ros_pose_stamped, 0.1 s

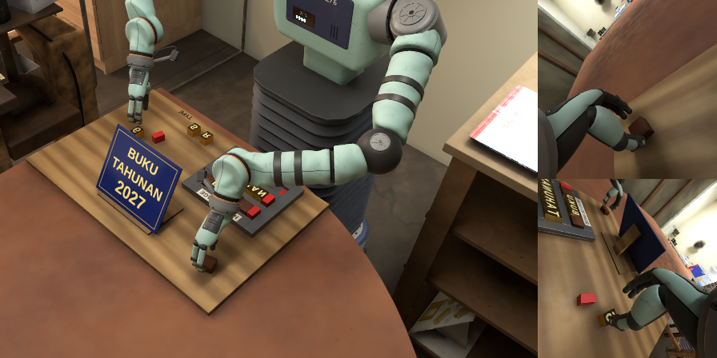R 429 -270 839, 1 1 -100, 87 50 1, 42, tips 13 12 105, 18 67 106, 3 67 105. L 612 140 794, 0 0 -100, -96 -28 0, 42, tips 13 -12 105, 18 -67 106, 3 -67 106. Base. Camera 1137 648 1771, -58 -41 -71, -64 76 9
right_pose: {position: {x: 0.4293, y: -0.2699, z: 0.8385}, orientation: {x: 0.500, y: 0.866, z: 0.004, w: 0.001}}
right_gripper: {position: 0.0424}
right_thumb: {thumb_x: 0.0126, thumb_y: 0.0119, thumb_z: 0.1045}
right_index: {index_x: 0.0175, index_y: 0.0667, index_z: 0.1056}
right_middle: {middle_x: 0.0030, middle_y: 0.0671, middle_z: 0.1052}
left_pose: {position: {x: 0.6115, y: 0.1399, z: 0.7942}, orientation: {x: -0.801, y: 0.599, z: 0.001, w: 0.001}}
left_gripper: {position: 0.0425}
left_thumb: {thumb_x: 0.0127, thumb_y: -0.0118, thumb_z: 0.1047}
left_index: {index_x: 0.0179, index_y: -0.0670, index_z: 0.1056}
left_middle: {middle_x: 0.0034, middle_y: -0.0668, middle_z: 0.1055}
base: {forward: 0.0000, left: 0.0000, turn_left: 0.000}

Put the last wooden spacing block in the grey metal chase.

right_pose: {position: {x: 0.4292, y: -0.2700, z: 0.8385}, orientation: {x: 0.500, y: 0.866, z: 0.004, w: 0.001}}
right_gripper: {position: 0.0427}
right_thumb: {thumb_x: 0.0128, thumb_y: 0.0113, thumb_z: 0.1045}
right_index: {index_x: 0.0175, index_y: 0.0673, index_z: 0.1056}
right_middle: {middle_x: 0.0030, middle_y: 0.0672, middle_z: 0.1052}
left_pose: {position: {x: 0.6111, y: 0.1409, z: 0.7936}, orientation: {x: -0.801, y: 0.599, z: 0.001, w: 0.001}}
left_gripper: {position: 0.0399}
left_thumb: {thumb_x: 0.0127, thumb_y: -0.0148, thumb_z: 0.1047}
left_index: {index_x: 0.0179, index_y: -0.0650, index_z: 0.1056}
left_middle: {middle_x: 0.0034, middle_y: -0.0648, middle_z: 0.1055}
